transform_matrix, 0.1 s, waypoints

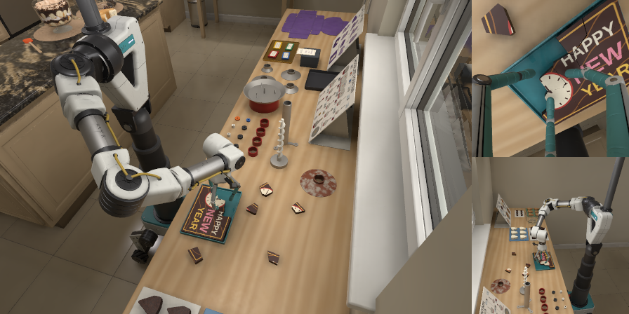R 389 -141 41, -5 -2 -100, -89 -45 5, 60, tips 0 -37 199, 31 18 199, -31 18 200. Base. Camera 703 -763 1002, -25 65 -72, 95 31 -5
matrix: 0.448 -0.893 -0.046 0.389 -0.894 -0.448 -0.020 -0.141 -0.003 0.050 -0.999 0.041; gripper: 0.060; thumb: 0.000 -0.037 0.199; index: 0.031 0.018 0.199; middle: -0.031 0.018 0.200
base: 0.000 0.000 0.000

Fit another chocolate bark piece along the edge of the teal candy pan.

matrix: 0.544 -0.839 -0.011 0.502 -0.839 -0.544 0.000 -0.117 -0.005 0.009 -1.000 0.046; gripper: 0.062; thumb: 0.000 -0.038 0.199; index: 0.032 0.019 0.199; middle: -0.032 0.019 0.199
